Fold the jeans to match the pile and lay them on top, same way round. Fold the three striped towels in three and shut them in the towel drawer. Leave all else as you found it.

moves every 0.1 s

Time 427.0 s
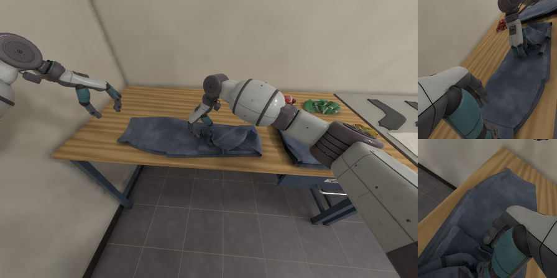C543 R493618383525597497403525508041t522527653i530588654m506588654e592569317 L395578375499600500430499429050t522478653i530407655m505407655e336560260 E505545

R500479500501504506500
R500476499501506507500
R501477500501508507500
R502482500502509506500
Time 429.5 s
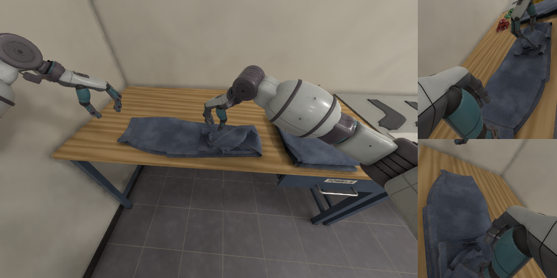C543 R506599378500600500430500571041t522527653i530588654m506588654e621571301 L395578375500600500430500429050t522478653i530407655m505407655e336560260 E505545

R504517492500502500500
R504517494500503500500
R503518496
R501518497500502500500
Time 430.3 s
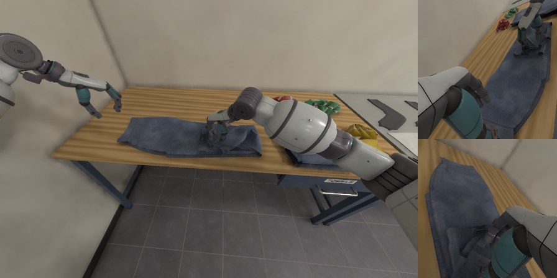C543 R509615374500600500433500574041t522527653i530588654m506588654e623579296 L395578375499600500430500429050t522478653i530407655m505407655e336560260 E505545

R500515500
R500510500
R500506499
R500502500
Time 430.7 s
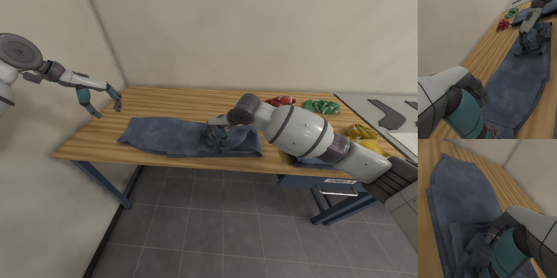C543 R509620374500600500433500574041t521527653i530588654m506588654e623580295 L395578375499600500430499429050t522478653i530407655m505407655e336560260 E505545

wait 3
Rt500501500i500499500m500498500
Rt500504500i500496500m500495500
Ri500496500
Rt500504500i500496500m500495500
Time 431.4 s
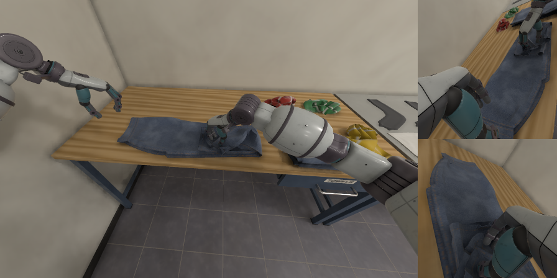C543 R509620374500600500433500574034t522530653i530585654m506584654e623580295 L395578375499600500430499429050t522478653i530407655m505407655e336560260 E505545

Rt500504500i500496500m500495500
Rt500504500i500496500m500495500
Rt500504500i500496500m500495500
Rt500504500i500495500m500495500
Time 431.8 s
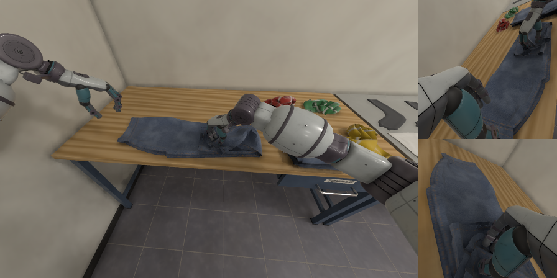C543 R509620374500600500433500574026t522534653i530581655m506579655e623580295 L395578375499600500430499429050t522478653i530407655m505407655e336560260 E505545

Rt500504500i500495500m500495500
Rt500504500i500495500m500495500
Rt500504500i500495500m500494500
Rt500505500i500495500m500494500
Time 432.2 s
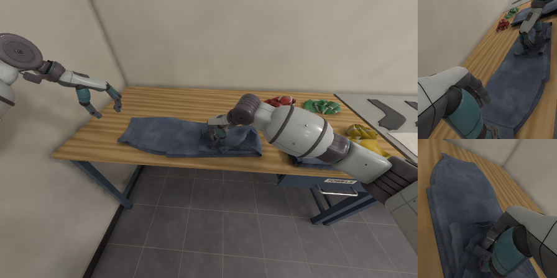C543 R509620374500600500433500574015t522538653i530575655m506572655e623580295 L395578375499600500430499429050t522478653i530407655m505407655e336560260 E505545

Rt500505500i500495500m500494500
Rt500505500i500494500m500494500
Rt500505500i500494500m500493499
Rt500506500i500494500m500493499
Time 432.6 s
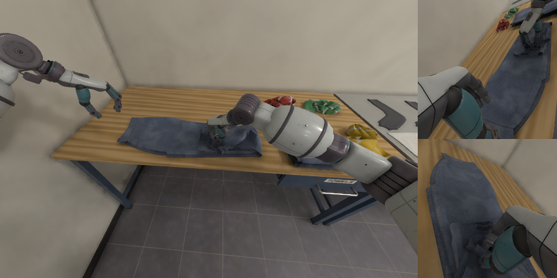C543 R509620374500600500433500574003t522543654i530568655m505565655e623580295 L395578375499600500430499429050t522478653i530407655m505407655e336560260 E505545

Rt500506499i500494499m500494499
Rt500507499i500493499
Rt500504499i500496499m501498499
Rt501515495i499491496m501494497
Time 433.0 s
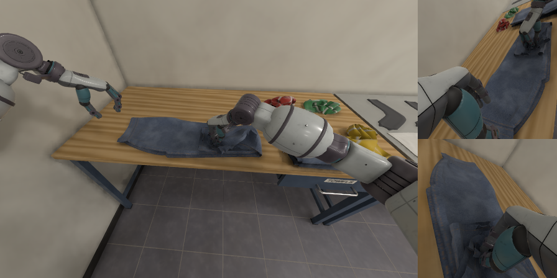C543 R509620374500600500433500574000t522544654i530564655m505563655e623580295 L395578375499600500430499429050t522478653i530407655m505407655e336560260 E505545

Rt502526490i499484493m501490495
Rt503533487i499479491m501488494
Ri499479491
hold
hold
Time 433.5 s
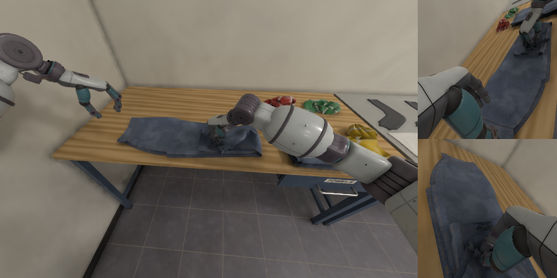C543 R509620374500600500433500574000t521545654i530563655m506562655e623580295 L395578375499600500430499429050t522478653i530407655m505407655e336560260 E505545

hold
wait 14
R500496500500501500500
R500491501499502500500
R499485502500503500500
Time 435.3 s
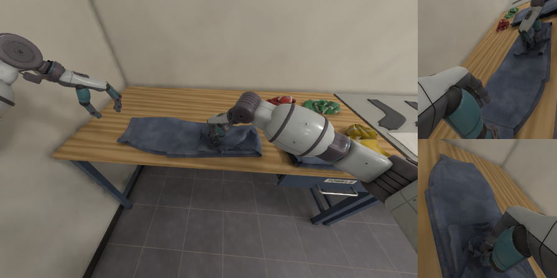C543 R509618374500600500435500576000t521545654i531563655m506562655e623580295 L395578375499600500430499429050t522478653i530407655m505407655e336560260 E505545

R498482503500504500500t504532487
R497483504500504500500
R497487506499505499500
R496492509498506498500
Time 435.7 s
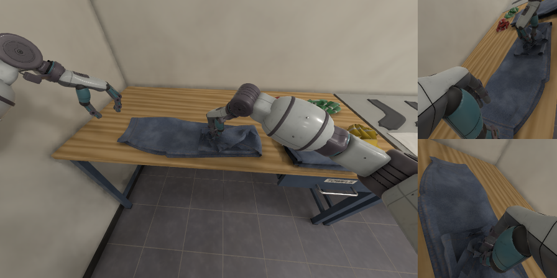C543 R507611376501600499440501580000t521545654i531563655m506562655e621577298 L395578375499600500430499429050t522478653i530407655m505407655e336560260 E505545

R495494511496508498500
R493496514495509498500
R492496516496509497500
R491497518496509497500
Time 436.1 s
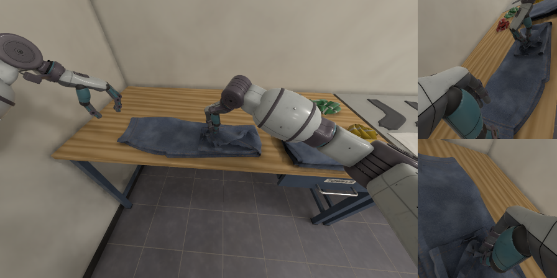C543 R505610382503600492451508587000t521545654i531563655m506562655e614575304 L395578375499600500430499429050t522478653i530407655m505407655e336560260 E505545

R491498519496509497500e478491518
R491498520496508497500
R491497520496508497500
R492499518496509498500
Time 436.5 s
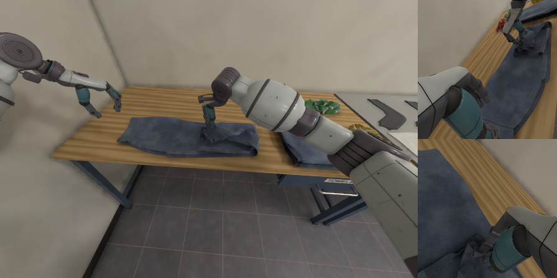C543 R501609390506599485463516591000t521545654i531563655m506562655e604572311 L395578375499600500430499429050t522478653i530407655m505407655e336560260 E505545

R493500517496509498500
R494503516495509498500
R495506516495509498500
R495509515495509498500
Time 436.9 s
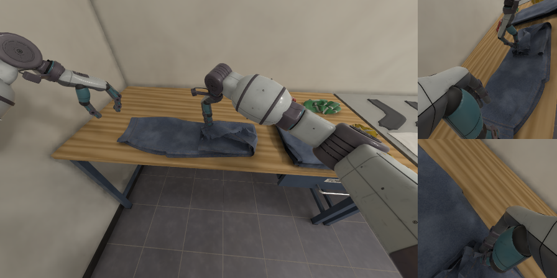C543 R499610396506597477474524594000t521545654i531563655m506562655e595570316 L395578375499600500430499429050t522478653i530407655m505407655e336560260 E505545

R495511515495508498500
R495512515495508499500
R496514514495509499500
R497512511496507499500
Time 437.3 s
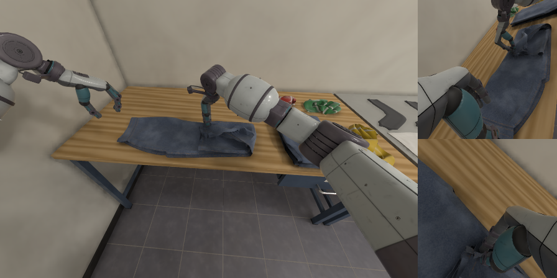C543 R497616402503594467488533594000t521545654i531563655m506562655e585570320 L395578375499600500430499429050t522478653i530407655m505407655e336560260 E505545

R498509507497505499500
R499505504
hold
R500500500
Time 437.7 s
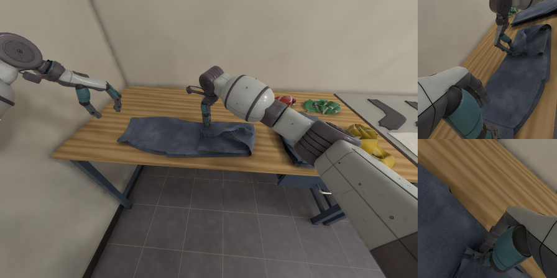C543 R496617404503594465491535593000t521545654i531563655m506562655e582571321 L395578375499600500430499429050t522478653i530407655m505407655e336560260 E505545

Re503496500
hold
hold
hold
hold
